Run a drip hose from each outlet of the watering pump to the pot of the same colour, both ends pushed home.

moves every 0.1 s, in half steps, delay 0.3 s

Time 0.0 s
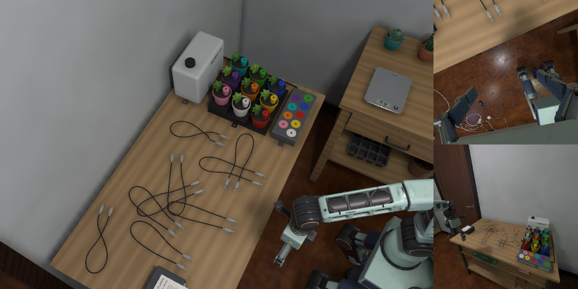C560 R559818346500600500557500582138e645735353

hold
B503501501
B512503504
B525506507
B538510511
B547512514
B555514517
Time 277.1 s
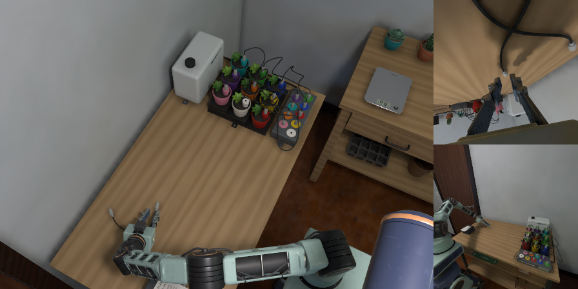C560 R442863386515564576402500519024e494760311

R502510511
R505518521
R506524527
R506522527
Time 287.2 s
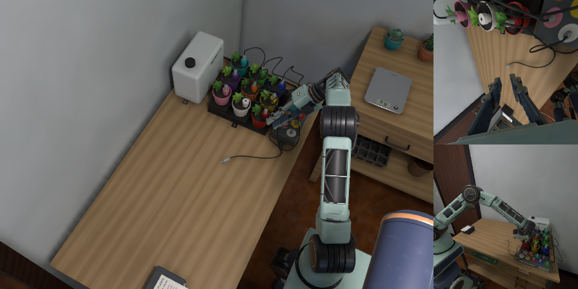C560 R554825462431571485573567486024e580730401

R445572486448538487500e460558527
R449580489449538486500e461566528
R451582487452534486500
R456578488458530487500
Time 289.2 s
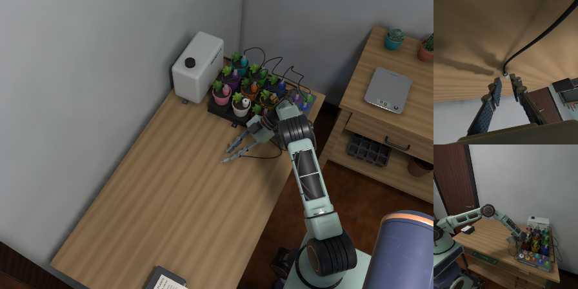C560 R519866453431564466544500410024e559761413

R493506497
hold
R500500500
R500500500500500500476
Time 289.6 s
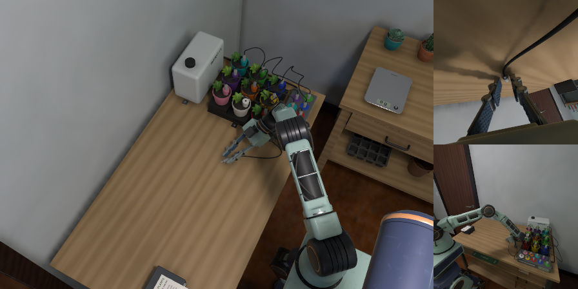C560 R515870451431564466544500410024e558763413

hold
hold
hold
hold
hold
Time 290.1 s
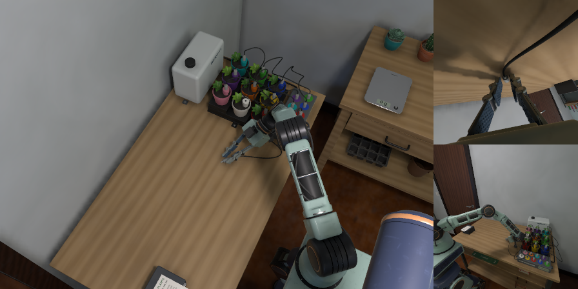C560 R515870451431564466544500410017e558763413

hold
hold
R502472499506500498500
R504440502511498495500
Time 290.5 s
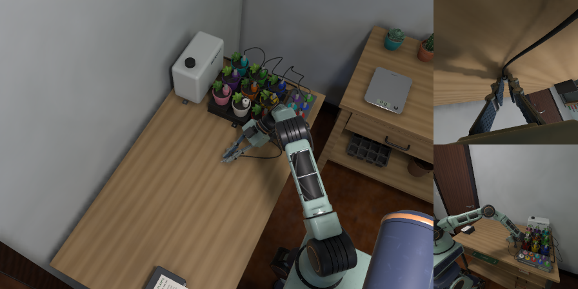C560 R515870451431564466544500410012e558763413

R512404504522494490500
R522382507530490487500e480378441
R527372508533490485500
R528372510532490483500
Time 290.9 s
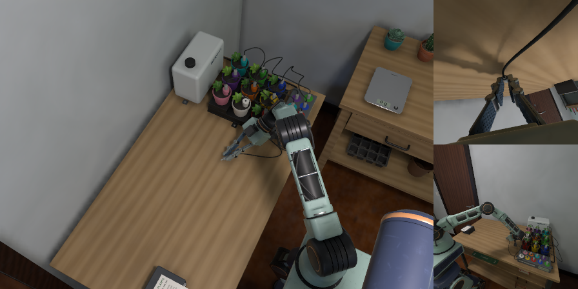C560 R515864451432566469544503410012e557755411

R528374510531488482500
R531374510531486482500
R531376510531486482500
R529376512531488482500
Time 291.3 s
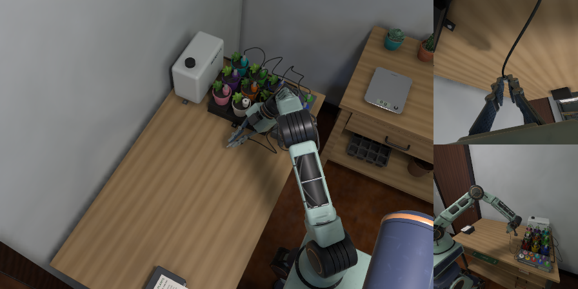C560 R521837452441579482551519416012e554729396

R529374512532488479500
R529376514533486478500
R531384525534484475500
R532400541534484472500
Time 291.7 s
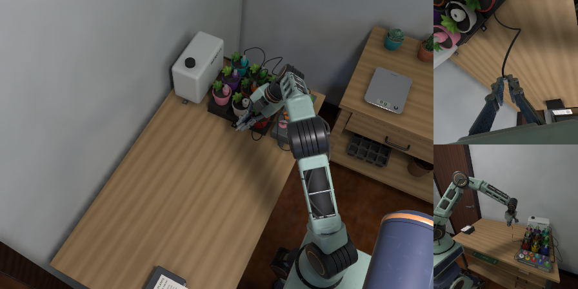C560 R527810455454589497562530428012e556710377

R530432566539482469500
R528472585538480467500
R521516599535482467500
R514554604532486469500
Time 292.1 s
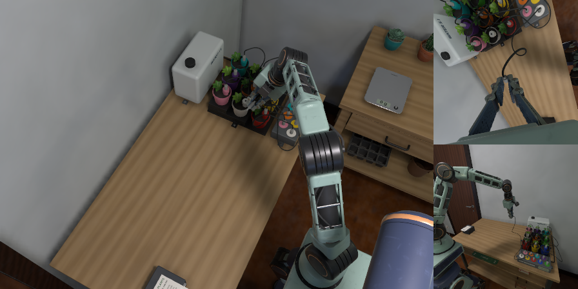C560 R534785460471594517576533444012e559702362

R503584590529486471500
R492602570527486472500
R478620539525488473500
R470626508522490476500
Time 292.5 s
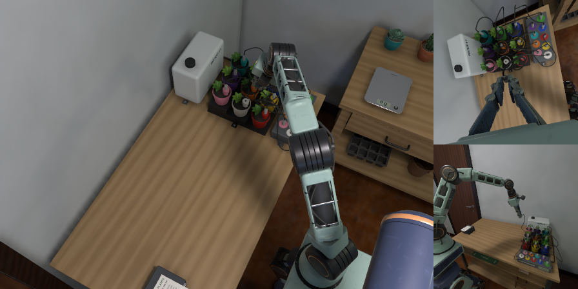C560 R540786480490592538589525462012e553706367

R462630490519492478500
R463624488515494480500
R476604511512494482500
R491570540510494486500
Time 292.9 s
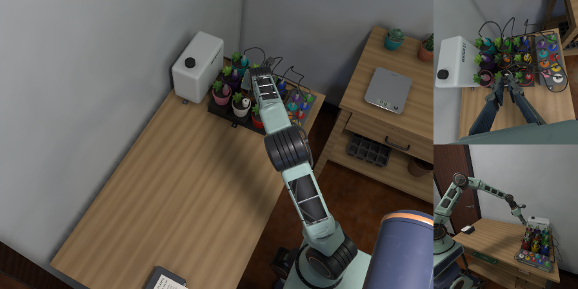C560 R536810489504585553596512474012e540715372

R502538549506496491500
R507516543504498495500
R507504524
hold
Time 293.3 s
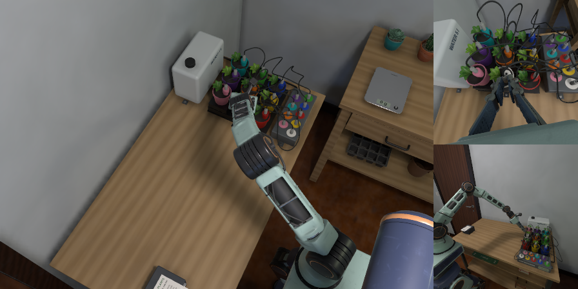C560 R531831493512578562598501479012e525729375

hold
hold
R502504499
R502510499
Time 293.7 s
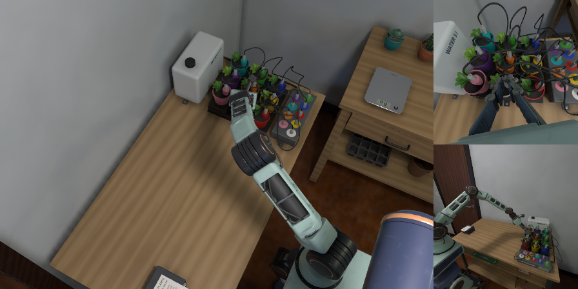C560 R532833499513577563598499480012e524733380

R502512499
R500510500
R500512500
R500514500
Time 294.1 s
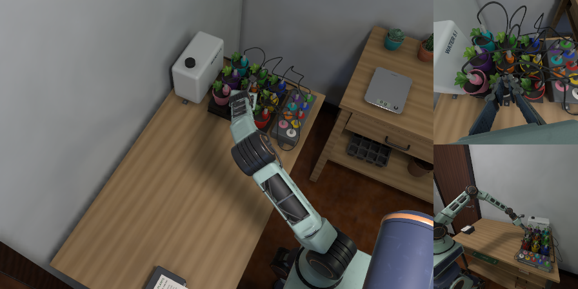C560 R532834498513577563598499480012e524734380

R502522499497500499500
R501534494493500500500
R500548493490500499500
R501558490487500499500
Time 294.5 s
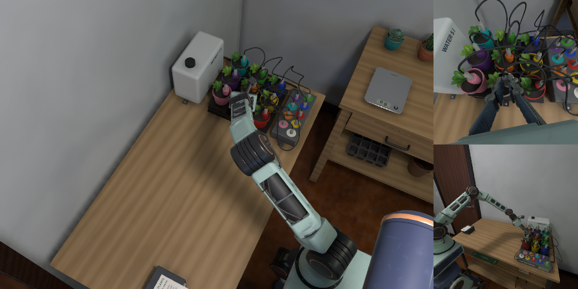C560 R532836498513576563598499480012e524735380

R501564490
R501562490
R501554490
R501548490
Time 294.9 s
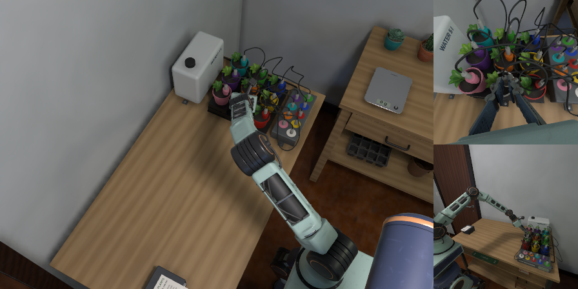C560 R532838498513577563598499480012e524737382

R499522496493500500500
R497496499500500500500
R497490499
R497488499
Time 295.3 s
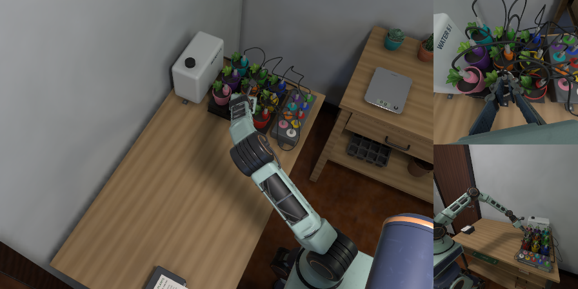C560 R532840498513577563598499480012e524737382

hold
R497488499503498501500
hold
hold
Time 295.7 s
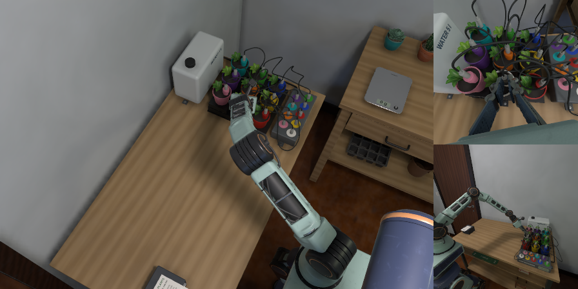C560 R532840498514577562598499480012e524737381

R497494499503500501512
R500498500
R501504497
R502504496
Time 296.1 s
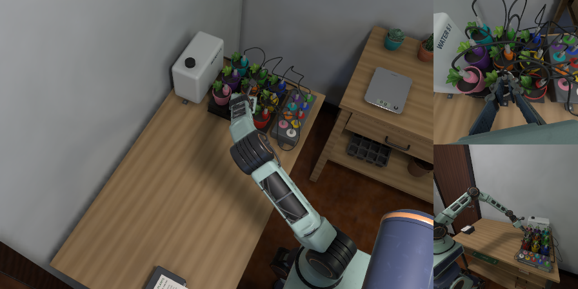C560 R532840498513577562598499480012e524736381

R499482484499500498500
R492454467497500499500
R487426444
R485410428
